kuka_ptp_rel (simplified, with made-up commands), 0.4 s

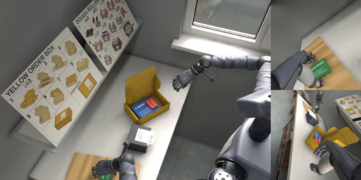R joints 64 77 -72 107 107 -45 -57, 508 -305 98, 27 1 -96, 34 94 11, 32, tips 15 23 124, 21 70 125, 4 70 126, -13 71 122, -27 73 109. L joints 80 63 -101 109 38 -67 88, 554 341 27, 3 2 -100, -90 -44 -3, 72, tips 15 -3 124, 21 -90 125, 4 -91 125, -13 -91 122, -27 -91 109. Torso joints 695. Base. Camera 117 689 1286, 38 -53 -76, -81 -59 0

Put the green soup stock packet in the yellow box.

R: PTP_REL {A1 0.01, A2 -0.05, A3 0.00, A4 -0.05, A5 -0.01, A6 -0.02, A7 0.01}
R: GRIP(32.4)
L: PTP_REL {A1 -0.03, A2 0.05, A3 -0.01, A4 0.08, A5 -0.03, A6 -0.02, A7 0.04}
L: GRIP(62.9)
L: SET_thumb({thumb_x -0.2, thumb_y -4.5, thumb_z 0.3})
L: SET_index({index_x 0.0, index_y 5.1, index_z 0.0})
L: SET_middle({middle_x 0.0, middle_y 5.3, middle_z 0.0})
L: SET_ring({ring_x 0.0, ring_y 4.8, ring_z 0.0})
L: SET_little({little_x 0.2, little_y 6.6, little_z 0.7})
